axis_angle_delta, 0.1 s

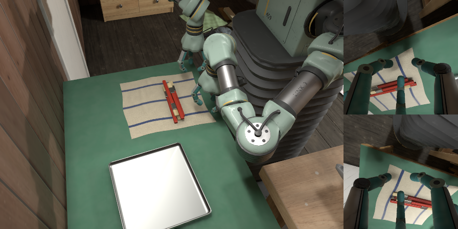R 349 -89 64, 1 5 -100, 13 99 5, 48, tips 0 -32 146, 28 16 147, -28 16 147. L 344 115 62, 1 -5 -100, -17 98 -5, 45, tips 0 36 146, 24 -14 146, -25 -14 145. Base. Camera 613 714 753, -14 -63 -76, -98 22 0

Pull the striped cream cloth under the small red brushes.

right position: 0.0 0.3 -0.1; rotation: 0.82 0.09 0.56 0.1; gripper: 4.8; thumb: 0.0 0.0 0.0; index: 0.0 0.0 0.0; middle: 0.0 0.0 0.0
left position: -0.3 0.2 0.0; rotation: -0.02 0.12 0.99 2.7; gripper: 2.7; thumb: 0.0 -1.4 -0.3; index: -1.2 0.7 -0.5; middle: 1.3 0.7 -0.5
base: 0.0 0.0 0.0
